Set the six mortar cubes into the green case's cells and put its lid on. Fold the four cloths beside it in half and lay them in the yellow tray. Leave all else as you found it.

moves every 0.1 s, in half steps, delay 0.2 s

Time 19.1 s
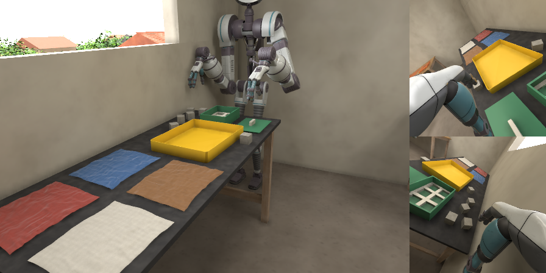C520 R482591783500600500447500415119t521486652i530630654m506630655e546616867 L568587653500600500553500585119t521513652i530370654m506370654e646589750

hold
B500501500
B502504500
B504509500
B505514500
B506519500
B508523500
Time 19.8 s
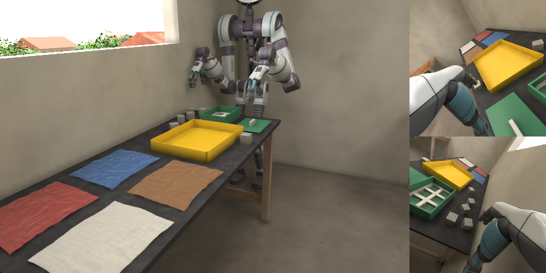C520 R483591782500600500447499415119t521486652i530630654m506630655e547616865 L568587652500600499553500585119t521513652i530370654m506370654e647589749

B510526500
B511529500
B512532500
B513534500
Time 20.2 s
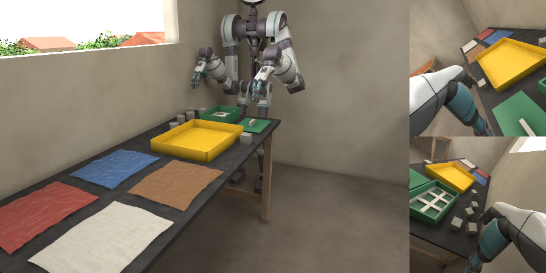C520 R489591774500600500447499415119t521486652i530630654m506630655e553616858 L575587644500600500553500585119t521513652i530370654m506370654e653589741

B513536500
B514538500
B514539500
B514538500
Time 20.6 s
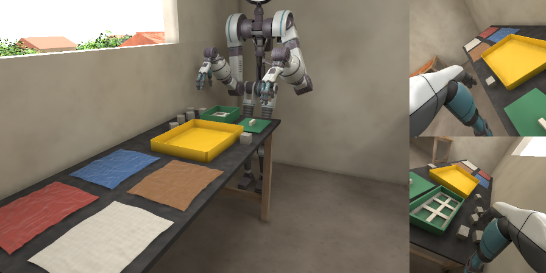C520 R497591764500600500447500415119t521486652i530630654m506630655e562616846 L583587634500600500553500585119t521513652i530370654m506370654e663589729

B514537500
B514537500
B513535500
B512533500
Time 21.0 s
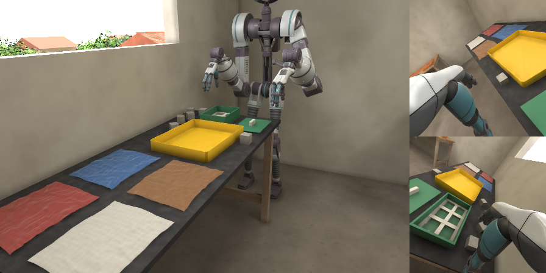C520 R508591750499600500447500415119t521486652i530630654m506630655e573616832 L594587620500600500553500585119t521513652i530370654m506370654e674589715

B511530500
B510527500
B509524500
B507520500
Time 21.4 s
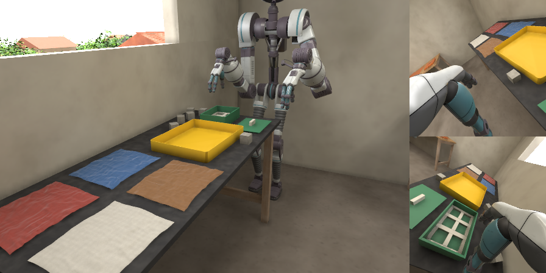C520 R519591736499600500447500415119t521486652i530630654m506630655e583616820 L605587606500600500553500585119t521513652i530370654m506370654e683589703

B506516500
B504511500
B502507500
hold
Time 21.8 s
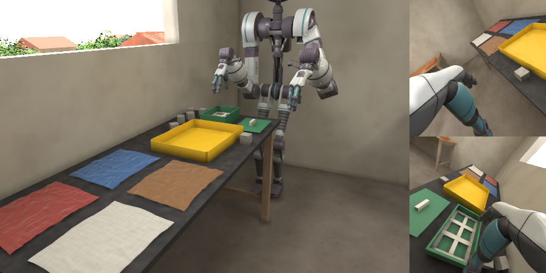C520 R525591728499600500447500415119t521486652i530630654m506630655e588616812 L611587598500600500553500585119t521513652i530370654m506370654e689589696

hold
hold
hold
hold
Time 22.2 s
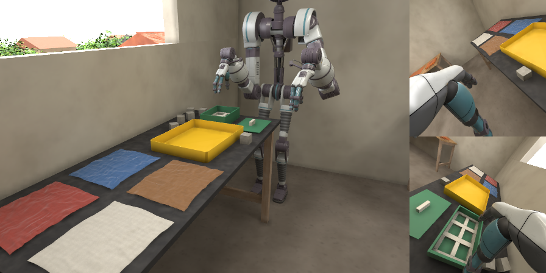C520 R526591727499600500447500415119t521486652i530630654m506630655e590616811 L612587597500600500553500585119t521513652i530370654m506370654e690589694

R493504503500498500500t500501500i500499500m500499500e485502513
R482508507t500504501i500498501e468504528
R469514514500496500500t500515504i500491503m500494501e448504545
R462518517500494500500t500504501i500496501m500497500e436502557
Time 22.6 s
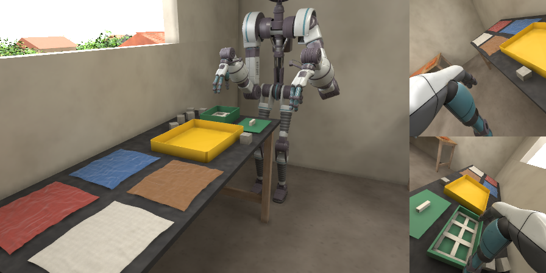C520 R525591727499600500448500415119t521487652i530629654m506630655e588616812 L612587597500600500553500585119t521513652i530370654m506370654e690589694

R458520518500494500500t500502500i500496500m500496500e430498564
R458520516500494500500t500499499i500499499m500496500e430494566
R460518517498492500500i500497499e432488568
R462520517498492498500i500496500m500496500e438486565
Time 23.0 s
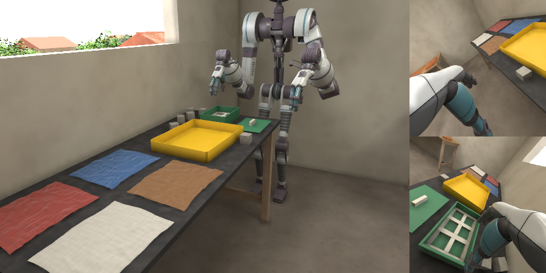C520 R518595731499600500451500413111t521493654i530623655m506626655e576616823 L611587598500600500553500585119t521513652i530370654m506370654e690589694

R460520519500494500500i500496500m500496500e456488548
R458520518500494500500t500502500i500496500m500496500e475492534
R460522517500494500500t500495499i500496500m500496500
R460520515500494500500i500496500m500496500
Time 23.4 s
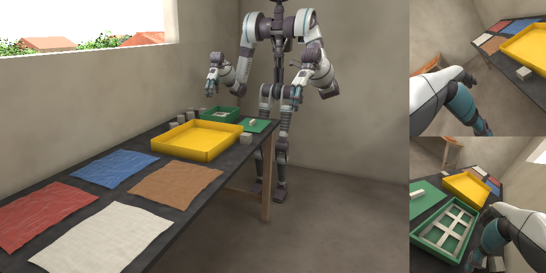C520 R509599734500600500456500410104t521495654i530618655m506621655e563613836 L611587597500600500553500585119t521513652i530370654m506370654e690589694

R462522517500494500500i500496500m500496500
R462526517498494500500i500495500m500496500
R466536516i500495500m500495500
R471548515500498500500i500495500m500495500
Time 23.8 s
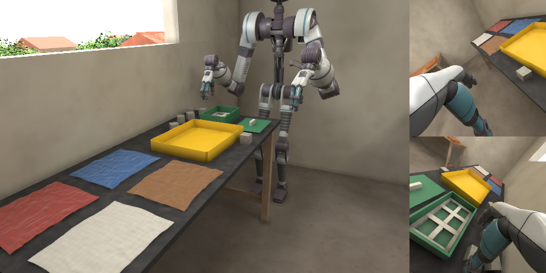C520 R502603738500600501459500409104t521491653i530614655m506616655e559612841 L612587597500600500553500585119t521513652i530370654m506370654e690589694

R477552514m500495500
R482550511i500497500m500495500
R488540508t500506501i500498500m500499499
R493526505t500518503i500491500m500496499
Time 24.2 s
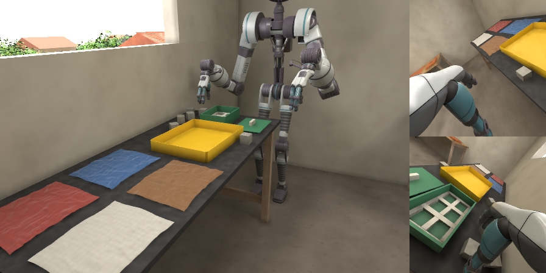C520 R494613741500600500462500407098t521490653i530607655m506610655e560611846 L612587597500600500553500585119t521513652i530370654m506370654e690589694

R496512501t500504500i500499500m500498500
R498504500t500502499i500502500
Rt500500498
Rt500506499
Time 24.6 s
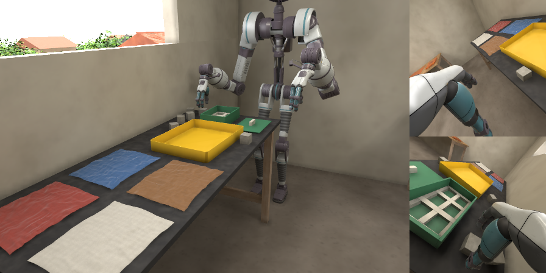C520 R492619742500600500462500408084t521500655i530602655m506606654e562611849 L612587597500600500553500585119t521513652i530370654m506370654e690589694

Rt500509500
Rt500506500
Ri500498500m500499500
R500504500t500503500i500501500m500501500
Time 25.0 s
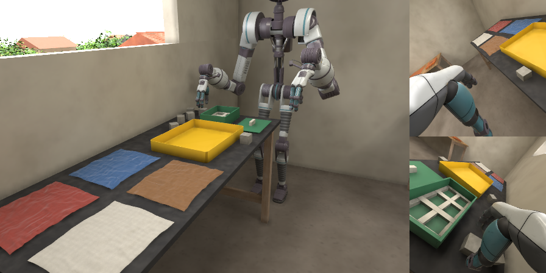C520 R492619742500600500462500408081t521504653i530606655m506606655e562611849 L612587597500600500553500585119t521513652i530370654m506370654e690589694

R500510502e509502498
R500518502t500503500i500498500m500498500
R500526502i500499500m500499500
R500530502t500506500i500496500m500498500
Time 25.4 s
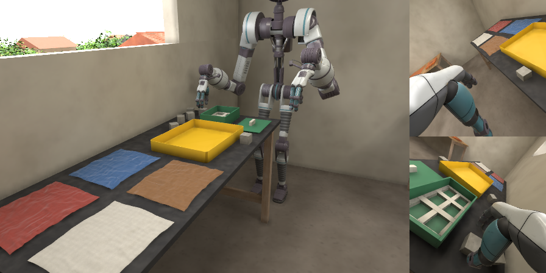C520 R492620742500600500462500408077t522508653i530605655m506606655e563611849 L612587597500600500553500585119t521513652i530370654m506370654e690589694

R499530504t500502500i500498500m500498500
R500524502t500505500i500496500m500496500
R500516502t500505500m500498500
R500510500t499500500i500499500
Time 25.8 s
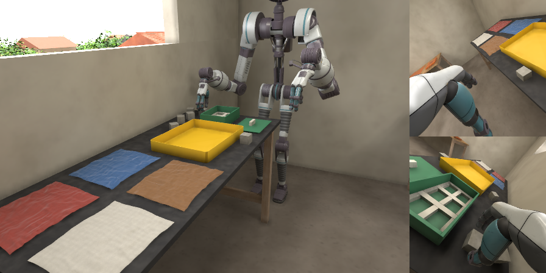C520 R492626743500600500462500408070t522513653i530603655m506604655e565612850 L612587597500600500553500585119t521513652i530370654m506370654e690589694

Rt499500500i500499500m500499500
hold
Rt500501500
Rt500504500i500496500m500496500
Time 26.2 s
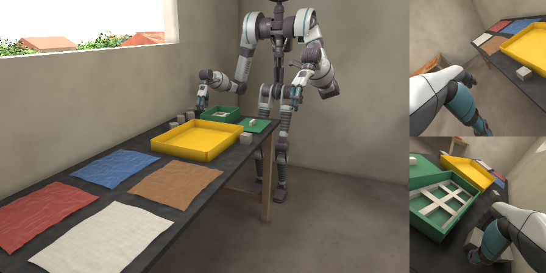C520 R492629743500600500462500408066t521515653i530601655m506602655e566612851 L612587597500600500553500585119t521513652i530370654m506370654e690589694

Rt500503500i500498500m500499500
Rt501500500i500499500m500499500
Rt500502500i500498500m500497500
Rt500505500i500496500
Rt499500500i500499500m500499500
Rt500501500m499500500
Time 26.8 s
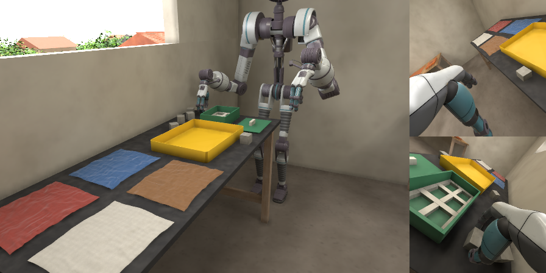C520 R492629743500600500462500408059t521518653i530597655m506598655e566612851 L612587597500600500553500585119t521513652i530370654m506370654e690589694

Ri500499500m500499500
Rt500505500i500494500m500495500
Rt500508500i500491500m500491500
Rt500510500i500499500m500495500
Rt500504500m500500499
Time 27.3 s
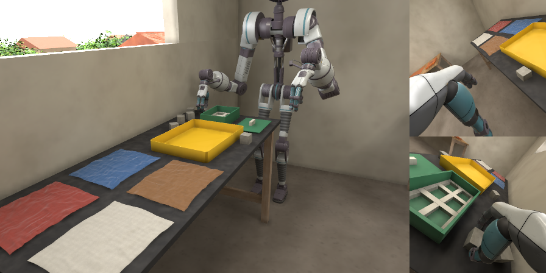C520 R492629743500600500462500408054t521520653i530594655m506595655e566612851 L612587597500600500553500585119t521513652i530370654m506370654e690589694

R500500502t500504499i500495499m500498499
Rt501509498i500489498m500495498
Rt501515497i500485497m500492498
Rt501516497
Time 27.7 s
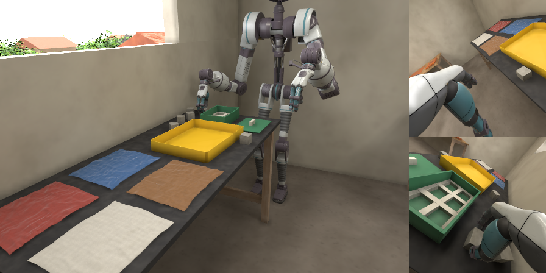C520 R492629743500600500462500408047t521525653i530592655m506592655e566612851 L612587597500600500553500585119t521513652i530370654m506370654e690589694

Rt501517497m500493499
Ri500488498m500494499
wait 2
R500486500
R500468500
R500448500
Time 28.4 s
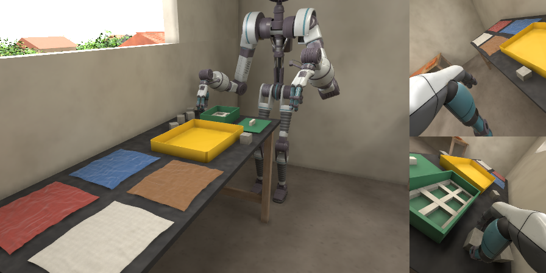C520 R492629743500600500462500408045t521525653i530590654m506590654e566612851 L612587597500600500553500585119t521513652i530370654m506370654e690589694

R502434500e475498483
R500428500e469498480
R500430498e465496479
R505440493e468496475
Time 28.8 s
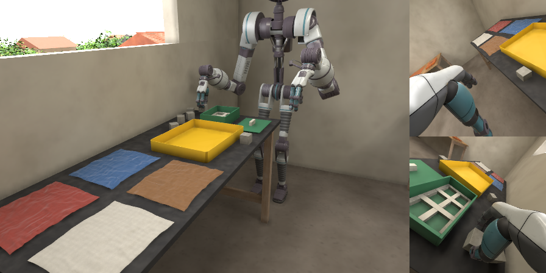C520 R492621743500600500462500408045t521525653i530590654m506590654e562611849 L611587597500600500553500585119t521513652i530370654m506370654e690589694

R512450482e477500471
R523470468500502500500e489504463
R531484455500504500500e500506459
R537496446e509508455
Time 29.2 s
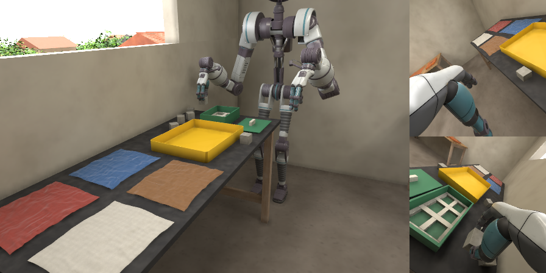C520 R493606742500600500462500408045t521525653i530590654m506590654e557611845 L611587597500600500553500585119t521513652i530370654m506370654e690589694

R538496442500504500500
R540500443500506500500
R540500443e496500471
R538498442500504500500e475494483
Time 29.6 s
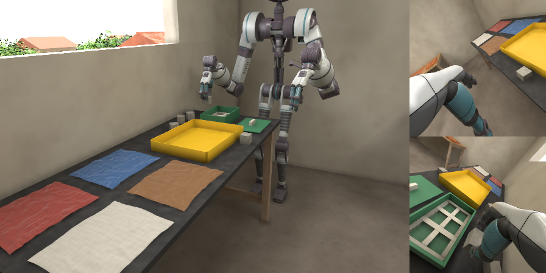C520 R499604732500600500460500408045t521525653i530590654m506590654e558612835 L612587597500600500553500585119t521513652i530370654m506370654e690589694

R538498444500504500500e487496475
R534506452500504500500e508504469
R531514457498504500500e515506474
R522534472e503502505
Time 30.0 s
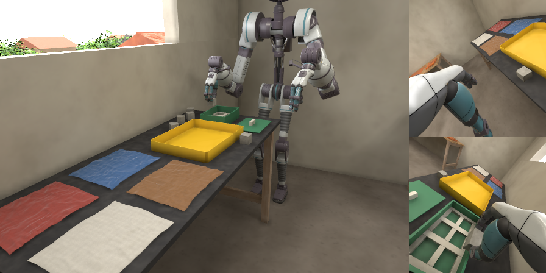C520 R508605719500600501456501410045t521525653i530590654m506590654e556612829 L611587597500600500553500585119t521513652i530370654m506370654e690589694

R511546484e504500521
R503550496
R500550502
R500536500
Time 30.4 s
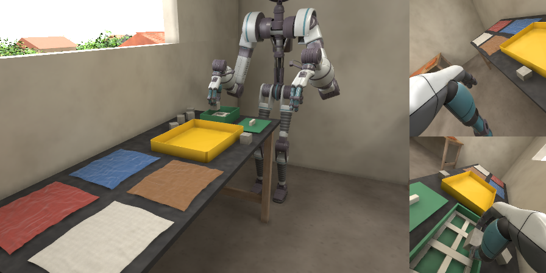C520 R513610712500600501454500411045t521525653i530590654m506590654e557613828 L612587597500600500553500585119t521513652i530370654m506370654e690589694

R500522500
R500510500
hold
hold
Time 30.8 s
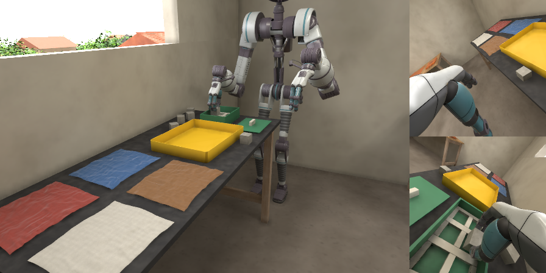C520 R513619712500600500455500411045t521525653i530590654m506590654e560613832 L611587597500600500553500585119t521513652i530370654m506370654e690589694

hold
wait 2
R501502496502502500500
R501506494
R503508496502502500500
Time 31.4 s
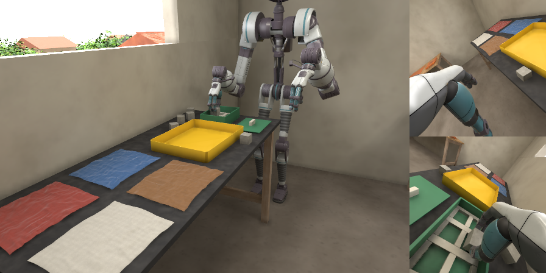C520 R513620712500600500455500411045t521525653i530590654m506590654e560613832 L612587597500600500553500585119t521513652i530370654m506370654e690589694

R502508498
R500508500
R500508500
R500510500
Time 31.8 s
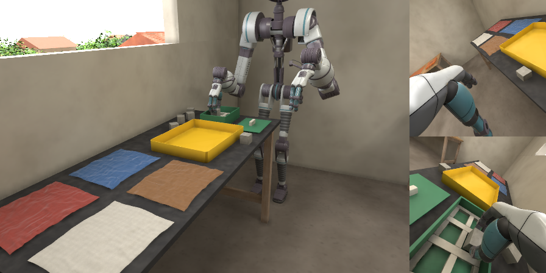C520 R514622711500600501453501412045t521525653i530590654m506590654e561613831 L611587597500600500553500585119t521513652i530370654m506370654e690589694

R500510500
R500510500
R500508500
R500510502
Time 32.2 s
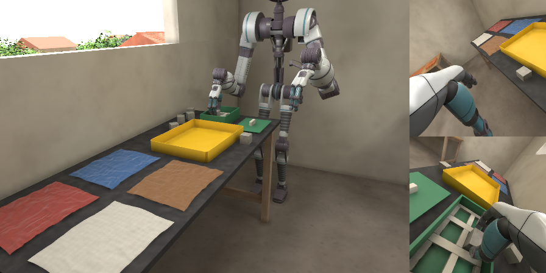C520 R513624711500600501453501412045t521525653i530590654m506590654e562614832 L611587597500600500553500585119t521513652i530370654m506370654e690589694

R500508502t502518497
R500506500
hold
R500502500
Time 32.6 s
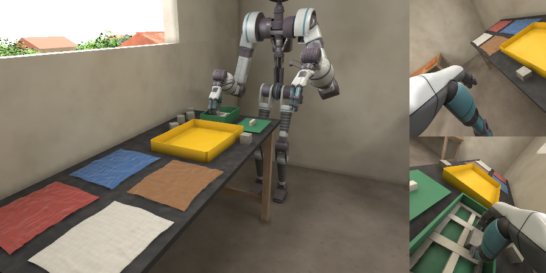C520 R513626711500600501453501412045t521525653i530590654m506590654e562614833 L612587597500600500553500585119t521513652i530370654m506370654e690589694

hold
R500498500
hold
hold
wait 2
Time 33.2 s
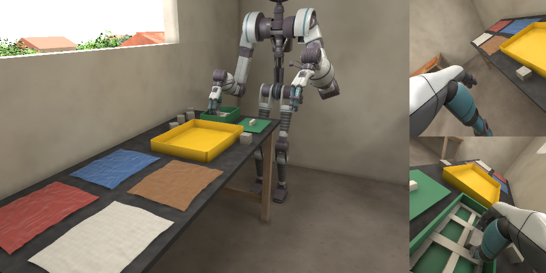C520 R513626711500600501453501412045t521525653i530590654m506590654e562614833 L612587597500600500553500585119t521513652i530370654m506370654e690589694

hold
Rt502517497i499489498
Rt501508498i500495499m500497499
Rt499500500i501500500m500501500
Rt500499500i500501500
Ri500501500m500501500
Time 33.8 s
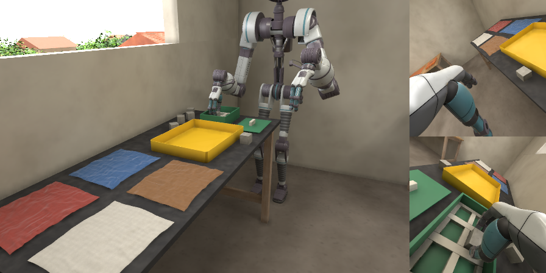C520 R513626711500600501453501412045t522524653i529590655m506590654e562614833 L612587597500600500553500585119t521513652i530370654m506370654e690589694

Rt500499500i500501500m500501500
Ri500502500m500502500
Rt500495500i500505500m500505500
Ri500505500m500505500
Rt500497500
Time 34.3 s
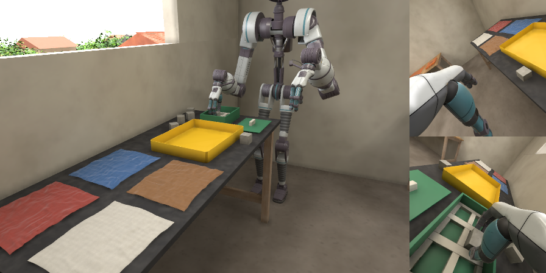C520 R513626711500600501453501412051t521522653i530593655m506593655e562614833 L612587597500600500553500585119t521513652i530370654m506370654e690589694

Rt500501500i499500500m501500500
R500494500t500499500i500503500m500502500
R500482500t500501500i500501500m500500499
R498466502t500497500i500503500m500503500
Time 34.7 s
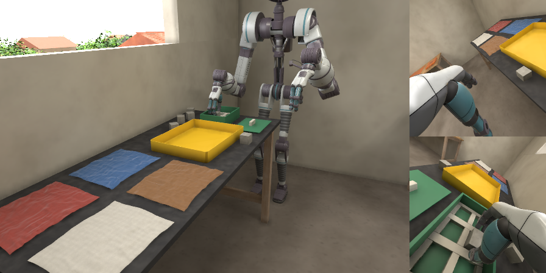C520 R513626711500600501453501412058t521519653i530596655m506597655e562614833 L612587597500600500553500585119t521513652i530370654m506370654e690589694

R498452502t500494500i500505500m500506500
R498460502
R500480500
Rt500499500m500501500
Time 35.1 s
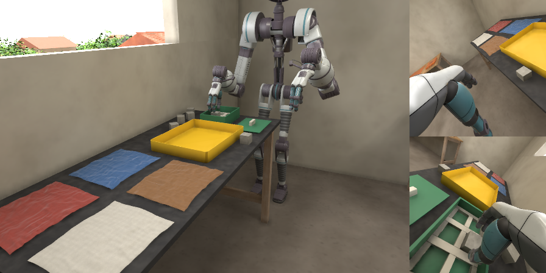C520 R513618711500600501453501412066t521515653i530601655m506601654e560613831 L612587597500600500553500585119t521513652i530370654m506370654e690589694

R500500500
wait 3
R500502500
hold
hold
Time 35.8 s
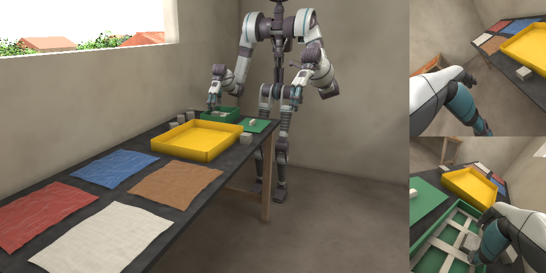C520 R513617711500600501453501412070t521513653i530603655m506603654e559613830 L612587597500600500553500585119t521513652i530370654m506370654e690589694

R498498500
R491488502500504500500
R481476504500510500500
R466472508498518500500
R451476511500524500500
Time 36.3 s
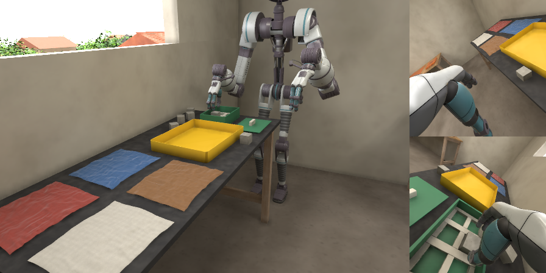C520 R512617712500600501452501412070t521513653i530603655m506603654e559613830 L612587597500600500553500585119t521513652i530370654m506370654e690589694

R440486513500528502500
R436496514500530502500e478494496
R436502516500530500500e462490509
R434502514500530500500e467490500
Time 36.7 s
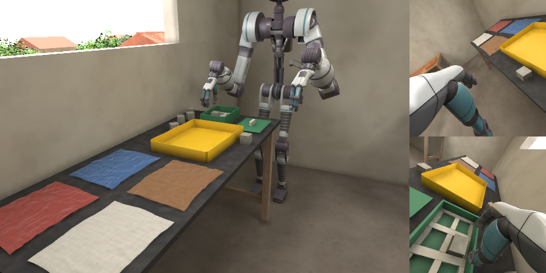C520 R503612714500600500439500421070t521513653i530603655m506603654e558613826 L612587597500600500553500585119t521513652i530370654m506370654e690589694

R434502514500532500500
R436502514500532502500
R436504514500532502500
R436502512500530502500
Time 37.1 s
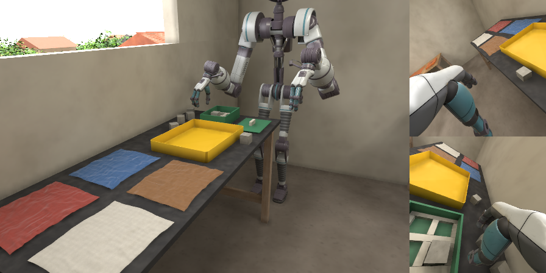C520 R490612717501600500424501435070t521513653i530603655m506603654e552611825 L611587598500600500553500585119t521513652i530370654m506370654e690589694

R440506513500528502500
R449518512502526502500m500499500
R464536507502518500500
R481550502500510500500m500500501
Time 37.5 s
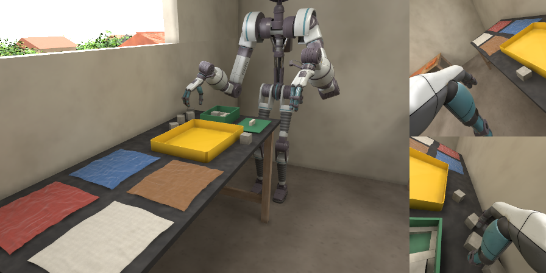C520 R475613720500600499410500456070t521513653i530603655m506603654e551611820 L612587597500600500553500585119t521513652i530370654m506370654e690589694

R494558501500504502500t500501500m500499500
R498554502
R500540500
R502528500
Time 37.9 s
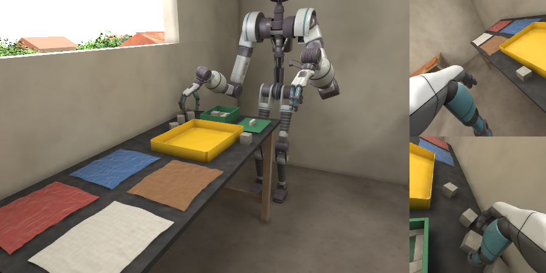C520 R470623721500600500407500465070t521513653i530603655m506603655e553611820 L612587597500600500553500585119t521513652i530370654m506370654e690589694

R500514500
hold
hold
Rt500501500i500498500m500498500
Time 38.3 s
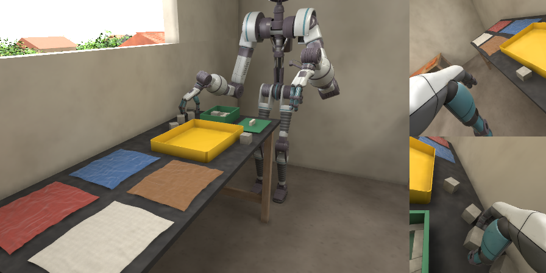C520 R470629721500600500407500464069t521513653i530603655m506602654e556612821 L612587597500600500553500585119t521513652i530370654m506370654e690589694

Rt500505500i500495500m500495500
Rm500495500
Rt500504500i500495500
Rt500501500i500499500m500499500
Rt500506500i500496500m500498500
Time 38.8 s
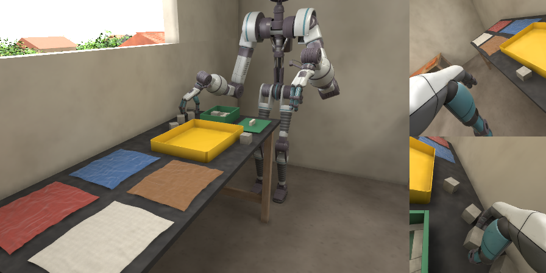C520 R470629721500600500407500464061t521517653i530599655m506598655e556612821 L612587597500600500553500585119t521513652i530370654m506370654e690589694

Rt500502500i500497500m500498500
Rt500504500i500494500m500494500
Rt500504500i500499500m500492500
Ri500501500m500501500
